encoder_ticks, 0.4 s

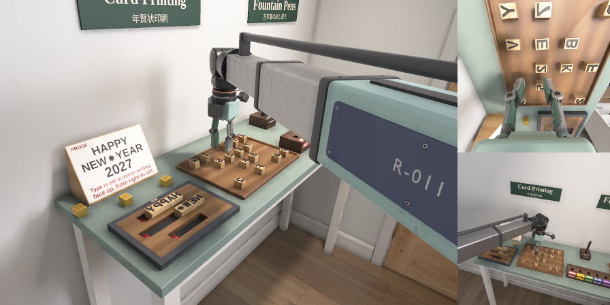R joints 79 87 172 172 0 -87 54, 205 -788 63, 0 0 -100, -74 68 0, 36. Torso joints 665. Base. Camera 294 6 434, -12 -89 -44, -99 11 5
2946,3035,172,172,2051,1061,2657,36,665,0,0,2048

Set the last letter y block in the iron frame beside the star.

2990,3036,214,214,2050,1061,2601,36,665,0,0,2048
